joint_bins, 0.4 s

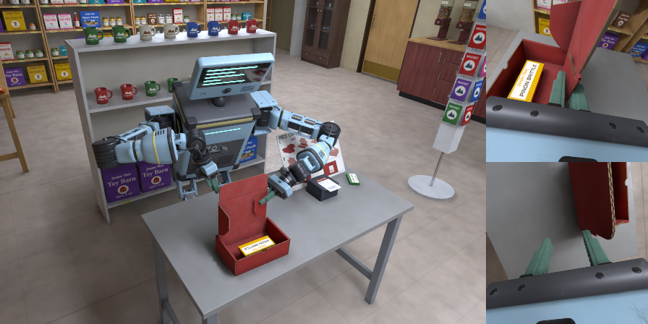R joints 128 50 -84 124 104 -80 -22, 421 -143 271, 6 29 -95, 99 11 9, 50. L joints 105 52 -94 116 124 -23 -54, 464 47 181, 10 -90 -41, -99 -11 -1, 8. Torso joints 390. Base. Camera 1466 -546 1014, -78 39 -49, 43 90 4

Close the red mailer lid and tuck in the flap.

159 50 109 128 78 104 207 127 130 128 128 129 128 128 130 0 126 128 128 128
